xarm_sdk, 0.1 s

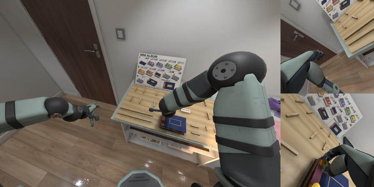R 482 -186 66, 1 1 -100, 88 -48 0, 15, tips 7 24 104, 20 50 105, 4 53 106, -8 34 49. L 458 249 116, -1 1 -100, -100 -1 1, 81, tips 13 25 94, 18 -104 95, 4 -105 96, -11 -105 93. Base. Camera 136 -1 616, 70 -4 -71, -6 -100 0
right.set_servo_cartesian([481.6, -185.7, 66.0, 179.8, -0.6, 61.4])
right.set_gripper_position(156)
right.move_thumb(6.8, 23.9, 103.6)
right.move_index(19.7, 49.7, 105.4)
right.move_middle(3.6, 52.8, 105.6)
right.move_ring(-8.2, 34.1, 49.2)
left.set_servo_cartesian([458.0, 248.9, 116.2, 179.3, 0.3, -89.5])
left.set_gripper_position(850)
left.move_thumb(13.1, 25.5, 93.8)
left.move_index(18.0, -103.7, 95.0)
left.move_middle(3.7, -105.0, 95.7)
left.move_ring(-10.9, -105.0, 92.5)
base.move(0.0, 0.0, 0.0)

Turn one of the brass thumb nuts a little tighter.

right.set_servo_cartesian([480.3, -188.3, 65.6, 179.9, -0.4, 59.5])
right.set_gripper_position(5)
right.move_thumb(17.8, 47.7, 94.7)
right.move_index(17.1, 36.6, 100.3)
right.move_middle(4.1, 39.1, 99.5)
right.move_ring(-8.2, 35.1, 47.5)
left.set_servo_cartesian([457.6, 247.7, 116.8, 179.3, 0.4, -89.5])
left.move_thumb(13.0, 26.0, 93.7)
left.move_index(17.9, -103.0, 94.7)
left.move_ring(-10.8, -104.2, 93.2)
